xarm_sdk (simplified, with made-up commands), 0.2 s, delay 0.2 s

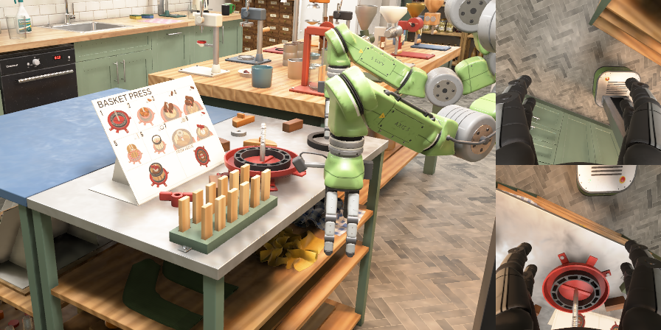R 403 -218 167, 0 0 -100, 0 100 0, 126, tips 18 -74 147, 18 74 147, -18 74 147, -18 -74 147. L 403 428 166, 0 0 -100, 0 -100 0, 126, tips 18 74 147, 18 -74 147, -18 -74 147, -18 74 147. Base. Camera 463 1346 630, 11 -93 -36, -99 -13 2
right.set_servo_cartesian([402.9, -218.4, 166.8, -179.9, -0.1, 180.0])
right.set_gripper_position(850)
right.move_thumb(18.4, -73.8, 146.7)
right.move_index(18.4, 73.6, 146.7)
right.move_middle(-18.4, 73.6, 146.7)
right.move_ring(-18.4, -73.6, 146.7)
left.set_servo_cartesian([403.1, 428.0, 166.3, 179.9, 0.1, 0.0])
left.set_gripper_position(850)
left.move_thumb(18.4, 74.0, 146.6)
left.move_index(18.4, -74.1, 146.5)
left.move_middle(-18.4, -74.1, 146.5)
left.move_ring(-18.4, 74.1, 146.5)
base.move(0.0, 0.0, 0.0)

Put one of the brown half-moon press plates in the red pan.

right.set_servo_cartesian([402.9, -218.6, 166.9, -179.9, -0.1, 180.0])
left.set_servo_cartesian([403.1, 427.9, 166.6, 179.9, 0.1, 0.0])
base.move(-9.4, -119.6, 9.7)
